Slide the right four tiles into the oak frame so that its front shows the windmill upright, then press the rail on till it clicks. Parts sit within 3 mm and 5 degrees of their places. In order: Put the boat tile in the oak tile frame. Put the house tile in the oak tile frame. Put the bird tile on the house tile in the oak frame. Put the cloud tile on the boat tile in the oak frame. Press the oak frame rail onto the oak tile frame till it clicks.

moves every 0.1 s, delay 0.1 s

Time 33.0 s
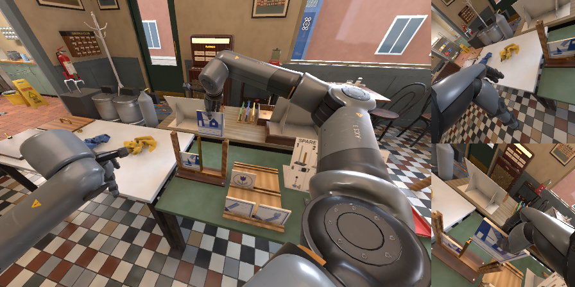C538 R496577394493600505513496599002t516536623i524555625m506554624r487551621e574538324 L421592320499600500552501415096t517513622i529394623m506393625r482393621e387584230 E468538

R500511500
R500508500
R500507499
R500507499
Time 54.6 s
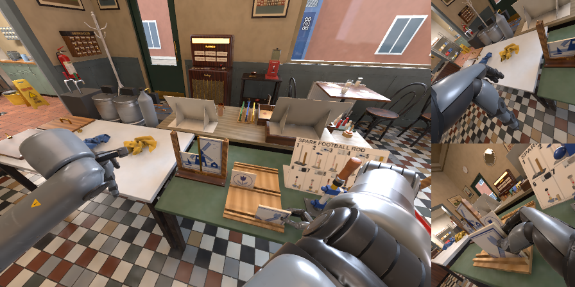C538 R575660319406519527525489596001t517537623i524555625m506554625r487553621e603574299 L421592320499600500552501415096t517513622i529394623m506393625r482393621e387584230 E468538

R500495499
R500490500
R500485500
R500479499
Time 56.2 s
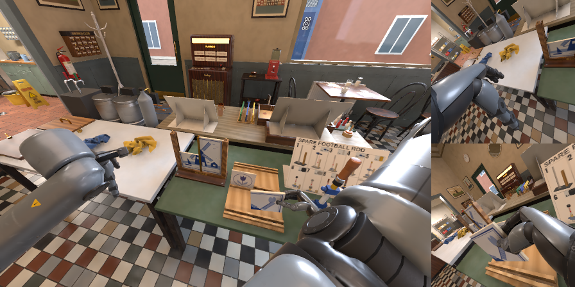C538 R561633328408535518516492598001t517536623i524555625m506554625r487552621e604534291 L421592320499600500552501415096t517513622i529394623m506393625r482393621e387584230 E468538

R448467531494493485500
R447469531495494486500
R446470530495496486500
R445470530495497486500
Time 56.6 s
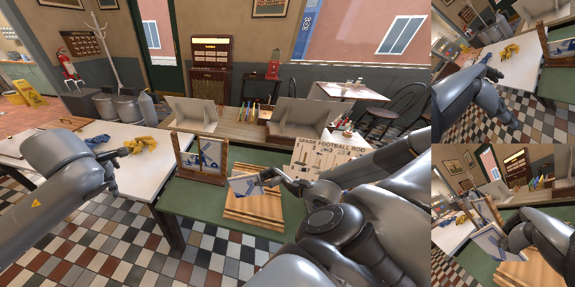C538 R538621342417556505505498600001t517536623i524555625m506554625r487552621e602520282 L421592320499600500552501415096t517513622i529394623m506393625r482393621e387584230 E468538

R447471530496497486500e501502501
R448472530497498486500e502510512
R451473528497500487500e499516523
R453474527497500488500
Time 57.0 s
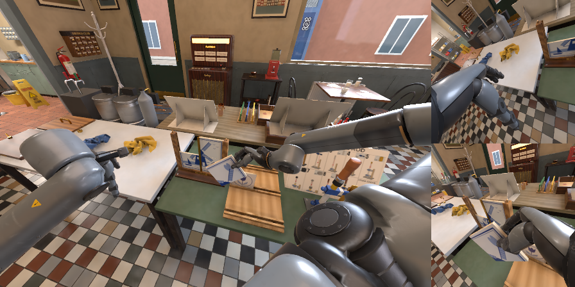C538 R516609355431572498502504600001t517536623i524555625m506554625r487552621e602524287 L421592320499600500552501415096t517513622i529394623m506393625r482393621e387584230 E468538

R454473528498500488500
R455473528498501487500
R456472528498502486500
R454471530499502485500
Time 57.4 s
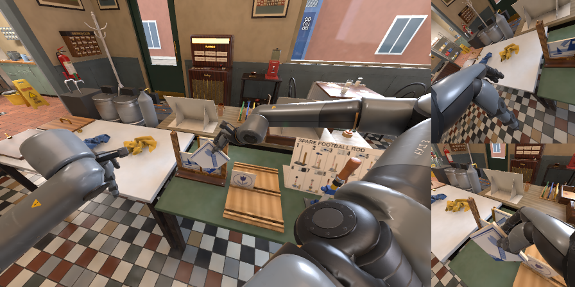C538 R496598367446584495503508600001t517536623i524555625m506554625r487552621e596539307 L421592320499600500552501415096t517513622i529394623m506393625r482393621e387584230 E468538

R453469533499503484500e444531556
R453467535500504482500e430516550
R454466536501503480500e421502540
R457467536501503479500t506536481e415489528
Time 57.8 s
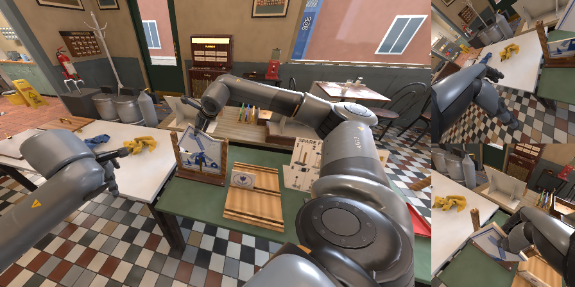C538 R476585382469595495509508599001t517536623i524555625m506554625r487552621e567548329 L421592319499600500552501415096t517513622i529394623m506393625r482393621e387584229 E468538

R464469536502503478500
R471475534502503479500
R479485531502502481500
R486495526502501483500
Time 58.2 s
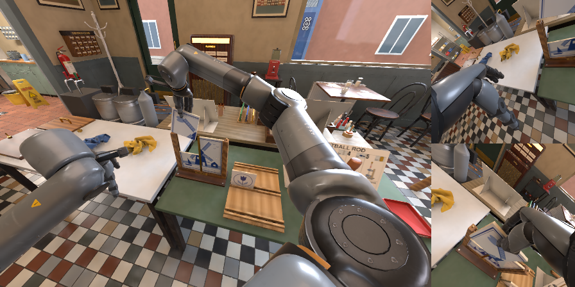C538 R462573397500600495515505599001t517537623i524556625m506554625r487552621e532539332 L421592320499600500552501415096t517513622i529394623m506393625r482393621e387584230 E468538

R494506518502501489500
R498513511502500494500
R502511506
R502504503501500499500
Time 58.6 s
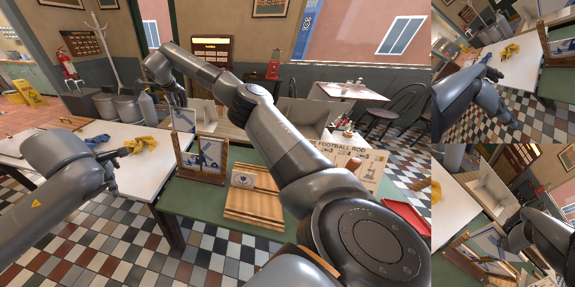C538 R459576404515599496516502599001t517537623i524556625m506554625r487552621e521539329 L421592320499600500552501415096t517513622i529394623m506393625r482393621e387584230 E468538

hold
hold
R501505499500498498500
R501511500499497496500
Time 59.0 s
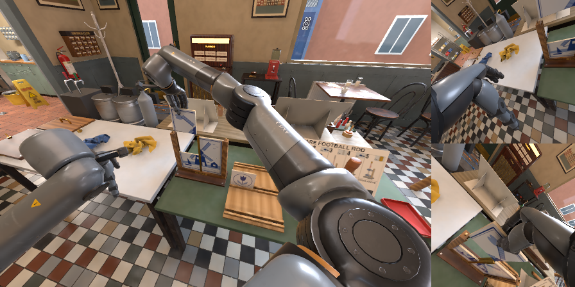C538 R459576404515599497515501599001t517537623i524556625m506554625r487552621e521540330 L421592320499600500552501415096t517513622i529394623m506393625r482393621e387584230 E468538

R501512501
R500509500
R500507499
R501506499
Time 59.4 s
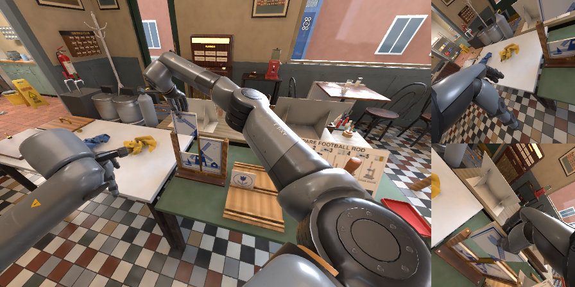C538 R460582404518598496513501599001t517537623i524556625m506554625r487552621e521541330 L421592319499600500552501415096t517513622i529394623m506393625r482393621e387584230 E468538

R501507499
R500508500
R500505500
Rt505535482r500493497
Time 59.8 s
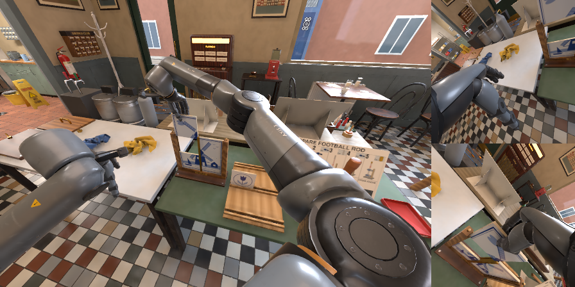C538 R460585404518598496513501599001t517537623i524556625m506554625r487552621e521543330 L421592320499600500552501415096t517513622i529394623m506393625r482393621e387584230 E468538

hold
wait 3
R500498500
hold
hold
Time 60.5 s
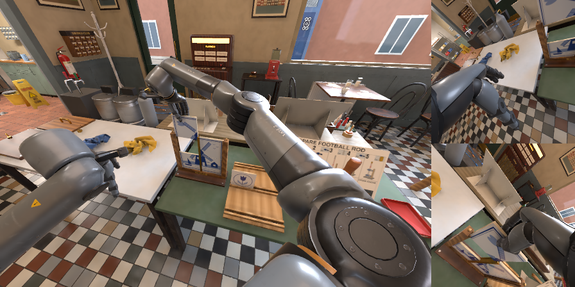C538 R460585404518598496513501599001t517537623i524556625m506554625r487551621e521543330 L421592320499600500552501415096t517513622i529394623m506393625r482393621e387584230 E468538

R501498499
hold
R500501500
R500513500
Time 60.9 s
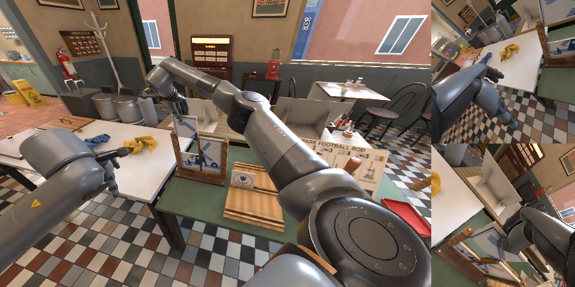C538 R460585404518598496513501599001t517537623i524556625m506554625r487551621e521543330 L421592320499600500552501415096t517513622i529394623m506393625r482393621e387584230 E468538

R500527499
R501540500
R500547500
R500543500
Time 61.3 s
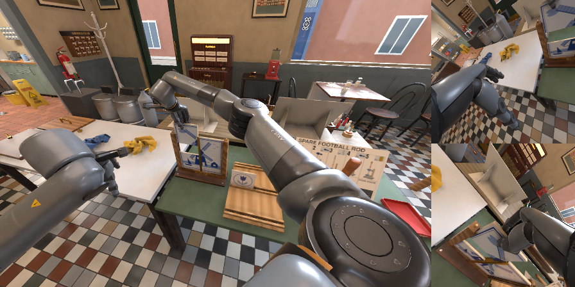C538 R460601404518598496513501599001t517537623i524556625m506554625r487552621e522550331 L421592320499600500552501415096t517513622i529394623m506393625r482393621e387584230 E468538

R501533500501500499500
R501521500
R501514500500500500500
R501507500t504535482i498479490m500490495r501492496
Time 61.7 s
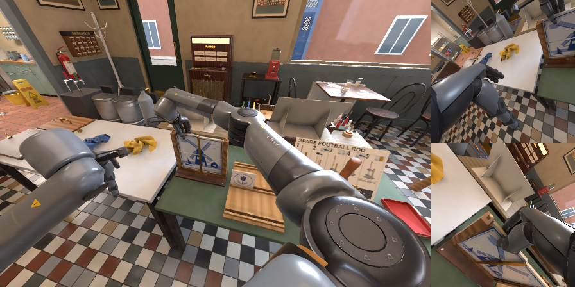C538 R460613404519598497513501599001t517537623i524556625m506554625r487551621e522555331 L421592320499600500552501415096t517513622i529394623m506393625r482393621e387584230 E468538

hold
R500501500
hold
Rt503527488i499484493m500492496r500494497
Rt501510497i500494498m500497499r500498499 L500499500
Rt500499500i500501500m500501500r500501500 L499498501
R501500500t500499500 L498497501
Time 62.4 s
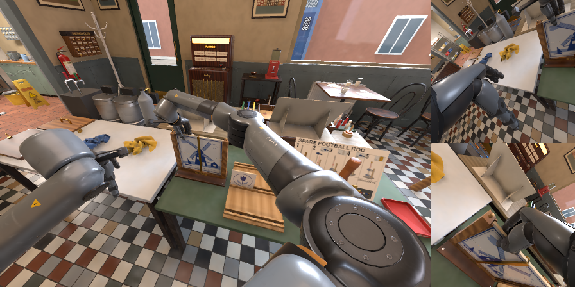C538 R460613405519598497513501599003t517535624i524556625m506554625r487552621e522555331 L421592320499600500552501415096t517513622i529394623m506393625r482393621e387584230 E468538

Rt500499500i500502500m500502500r500502500 L497496501
R500499500t500499500i500502500m500503500r500503500 L497495501
R500496500t500495500i501506500m500507500r499507500 L496493501
R500484500t499489500i501510500m500512500r499513500 L495492501
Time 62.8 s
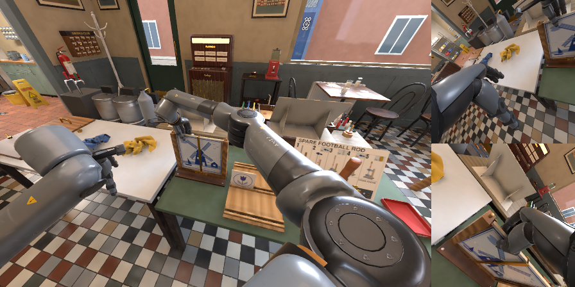C538 R460613404519598497513501599008t517533624i525559625m506557625r487554621e522555331 L419590320499600500552501415096t517513622i529394623m506393625r482393621e387583230 E468538

R501472500t499486500i501514500m500514500r498517500 L494491501
R503469499501502501500t500484500i502516500m500517500r498518500 L494491501
R509471498501505503500t500490500r499514500 L494490501
R523475495501512506500e527494506 L493489501
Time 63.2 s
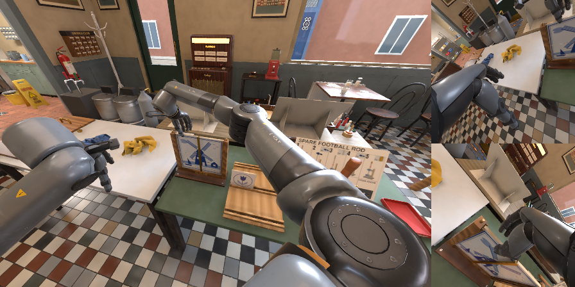C538 R461602404518598497515500599041t517517624i526575625m506575625r485574621e525549332 L417586321499600500552500415096t517513622i529394623m506393625r482393621e386581231 E468538

R537478491502520508500r500503500e540494506 L493488502
R549480484502527509500e547491504 L493488503
R556481477501532508500e547492501 L492488502
R557482472501534506500 L491488501
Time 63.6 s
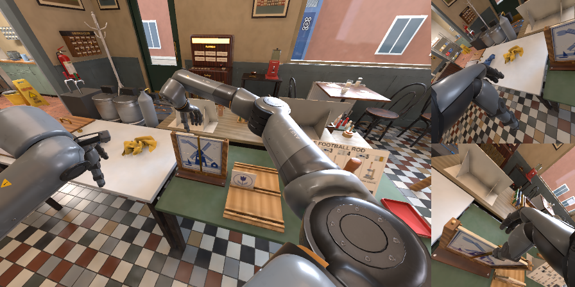C538 R478592398504600497547501588048t517514624i526579625m506579625r485579621e545546333 L413581321500600500552500415096t517513622i529394623m506393625r482393621e385578231 E468538

R554485471502534505500 L491487501
R548488473502531503500e534486492 L491487502
R544492474501529502500e529480490 L491488502
R542494475502529502500e527479488 L491488502
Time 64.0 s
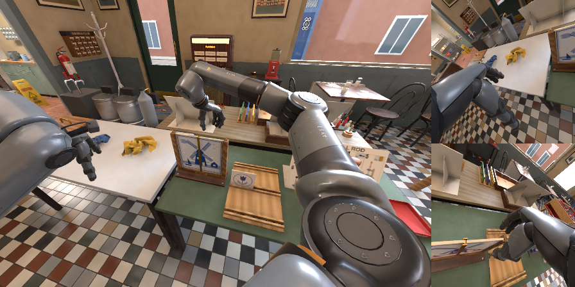C538 R500586387496600501583503556048t517514624i526579625m506579625r485579621e561540330 L409576322500600500552500415096t517513622i529394623m506393625r482393621e385575232 E468538

R542496475502530503500e527480486 L491487502
R543498474502531503500e528482484 L492488501
R545501472502534504500e529485482 L493488501
R543505472502535505500e530493482 L493489502e497490500
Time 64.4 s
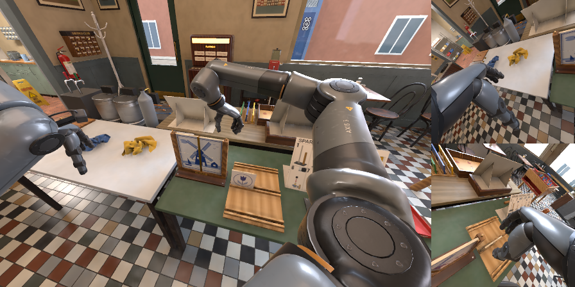C538 R519584375493599509599506514048t517514624i526579625m506579625r485579621e574533322 L406571323500600500552500415096t517513622i529394623m506393625r482393621e385573233 E468538

R540509474501534506500 L493490502e496487498
R536513476500534506500 L493490501e496487497
R532515478500534507500 L493491501e497489498
R529517479500534508500 L494492502e498492499
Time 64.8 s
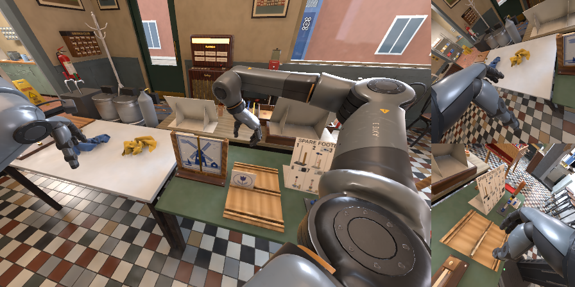C538 R535589364490598516592515463048t517514624i526579625m506579625r485579621e587533314 L402566324500600500552500415096t517513622i529394623m506393625r482393621e383567233 E468538

R525518481500533509500 L496493501
R520517484500530509500 L497495500
R516514488499526507500 L497496501
R511510492499519505500 L497497501
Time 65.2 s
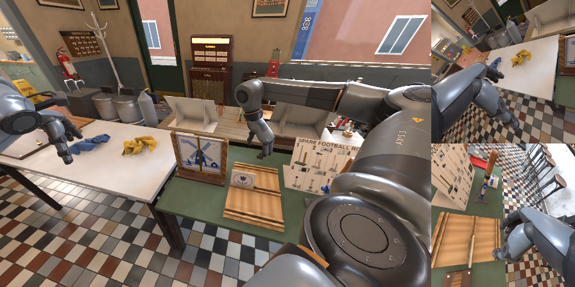C538 R545596356487597523562526426048t517514624i526579625m506579625r485579621e596534305 L400563324500600500552500415096t517513622i529394623m506393625r482393621e383565233 E468538

R506506495500512504500 L498498500
R503503498500505502500
hold
L500500500
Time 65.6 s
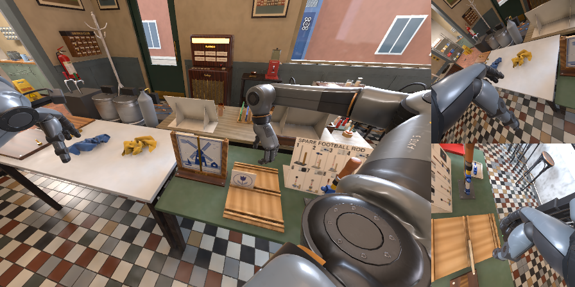C538 R548598355486596524548528417048t517514624i526579625m506579625r485579621e598533302 L400562324500600500552501415096t517513622i529394623m506393625r482393621e383565233 E468538

R499500500500500500500
hold
R500499500
B500500496
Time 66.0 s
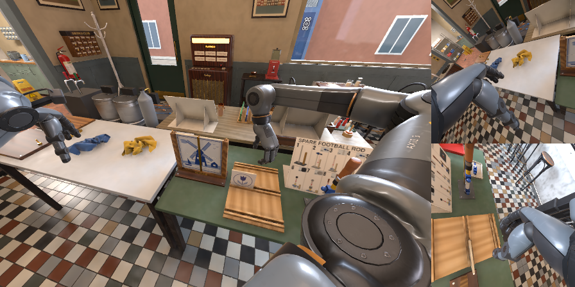C538 R548598355486596524548528417048t517514624i526579625m506579625r485579621e598533302 L400562324500600500552501415096t517513622i529394623m506393625r482393621e383565233 E468538

B500500489
B500500480
B500500471
R502501500 L502499501 B500500464
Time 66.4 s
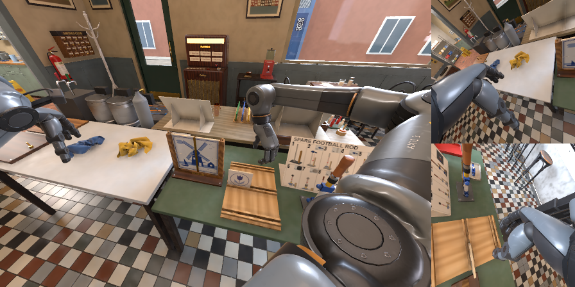C538 R548598355486596524548528417048t517514624i526579625m506579625r485579621e598533302 L400562324500600500552501415096t517513622i529394623m506393625r482393621e383565233 E468538

B500500457
B500500451
L501500500 B500500445
R501499499 B500500440
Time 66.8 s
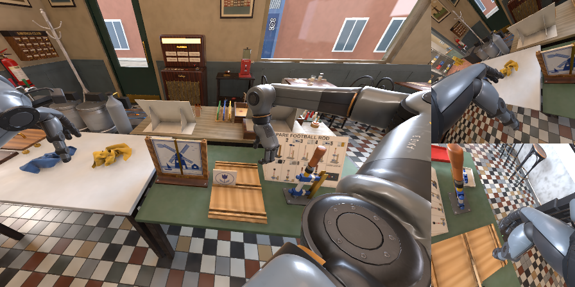C538 R548598355486596524548528417048t517514624i526579625m506579625r485579621e598533302 L400562325500600500552501415096t517513622i529394623m506393625r482393621e383565233 E468538

B500500435
R501500500 B500500430
B500500426
R501500500500501500500 B500500423
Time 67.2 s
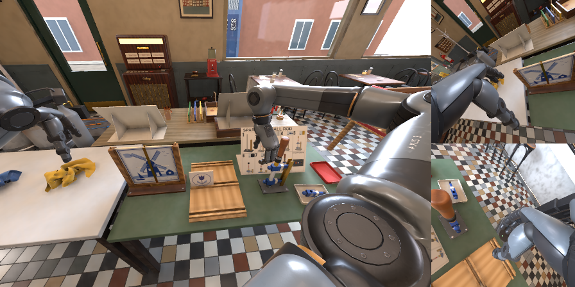C538 R548598355486596524548528417048t517514624i526579625m506579625r485579621e598533302 L400562325500600500552500415096t517513622i529394623m506393625r482393621e383565233 E468538

L501500500 B499500421
B499500418
B500500416
B500500417
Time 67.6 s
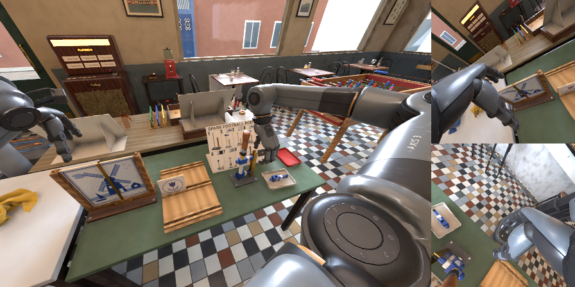C538 R548598355486596524547528417048t517514624i526579625m506579625r485579621e598533302 L400562325500600500552501415096t517513622i529394623m506393625r482393621e383565233 E468538

B500500419
B500500420
B500500422
B500500425
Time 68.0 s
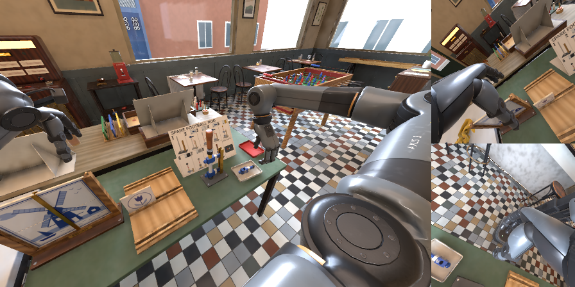C538 R548598355486596524547528417048t517514624i526579625m506579625r485579621e598533302 L400562325500600500552500415096t517513622i529394623m506393625r482393621e383565233 E468538

B500500428
B500500433
R499500499 B500500439
L499500499 B500500444
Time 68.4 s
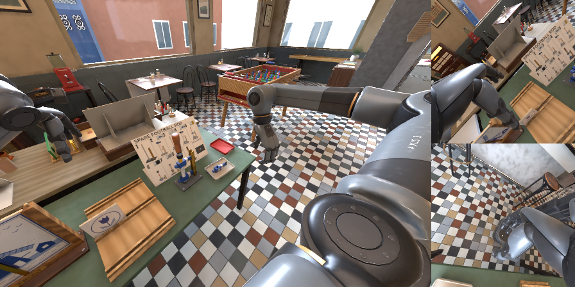C538 R548598355486596524547528417048t517514624i526579625m506579625r485579621e598533302 L400562325499600500552500415096t517513622i529394623m506393625r482393621e383565233 E468538

B500500451
R499499500 B500500458
L499500499 B500500464
B500500471
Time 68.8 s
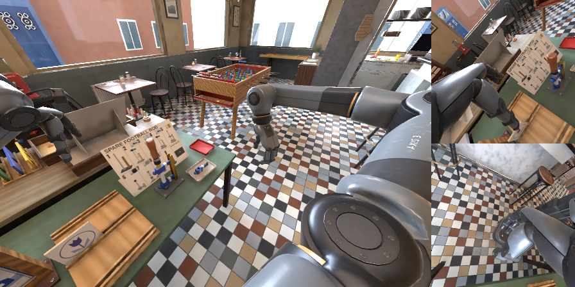C538 R548598355486596524547528417048t517514624i526579625m506579625r485579621e598533302 L400562325499600500552501415096t517513622i529394623m506393625r482393621e383565233 E468538

B500500479
R499500500500499500500 L499499499 B500500487
R498500500 L498500499 B500500494
L498500499 B504500495
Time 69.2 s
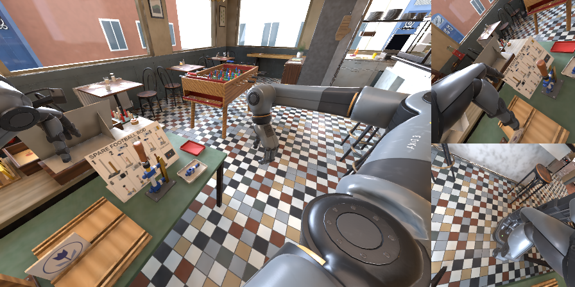C538 R548598355486596524548528417048t517514624i526579625m506579625r485579621e598533302 L400562325499600500552501415096t517513622i529394623m506393625r482393621e383565233 E468538

B512500489
B522499478
R500502503 L500502505 B531499468
B539498460
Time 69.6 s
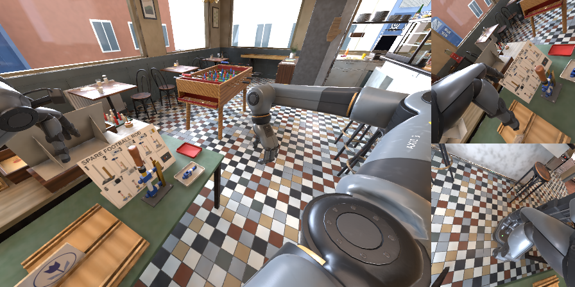C538 R548598355486596525548528417048t517514624i526579625m506579625r485579621e598534303 L400562325500600501552501415096t517513622i529394623m506393625r482393621e383565234 E468538

B546498454
R501500501 B553497448
B558497444
L500501502 B561497440
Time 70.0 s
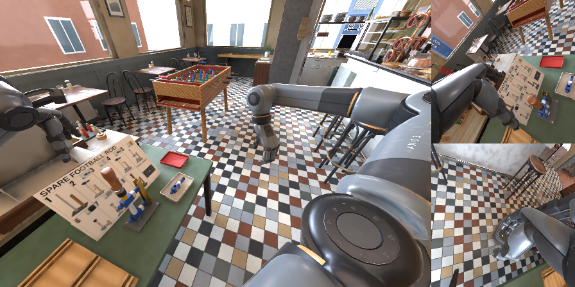C538 R548598355486596524548528417048t517514624i526579625m506579625r485579621e598534302 L400562325500600501552501415096t517513622i529394623m506393625r482393621e383565234 E468538

B564496437
B565496434
B565496435
L502499500 B563496438
